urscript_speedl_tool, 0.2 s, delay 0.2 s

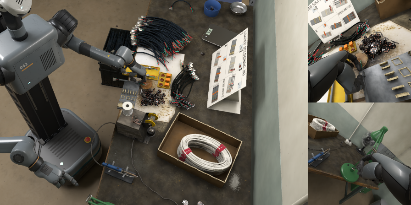R -329 1367 464, 23 96 -13, 85 -26 -46, 0, tips 35 77 94, 30 110 120, 6 40 64, -13 37 60. L -29 1549 1138, -14 99 -10, -99 -14 -1, 4, tips 17 -31 108, 25 -56 110, 6 -45 64, -14 -43 56. Base. Camera 2322, 4 84 54, 100 -4 0

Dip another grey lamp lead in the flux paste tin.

speedl(in_tool([0.000, 0.000, 0.000, 0.00, 0.00, 0.00]), a=5) # right
rq_move(255) # right
set_thumb([0.000, 0.000, 0.000]) # right
set_index([0.000, 0.000, 0.000]) # right
set_middle([0.000, 0.000, 0.000]) # right
set_ring([0.000, 0.000, 0.000]) # right
speedl(in_tool([-0.021, -0.012, -0.049, 0.00, 0.00, 0.00]), a=5) # left
rq_move(255) # left
set_thumb([0.000, 0.000, 0.000]) # left
set_index([0.000, 0.000, 0.000]) # left
set_middle([0.000, 0.000, 0.000]) # left
set_ring([0.000, 0.000, 0.000]) # left
set_base([0.000, 0.000, 0.00])
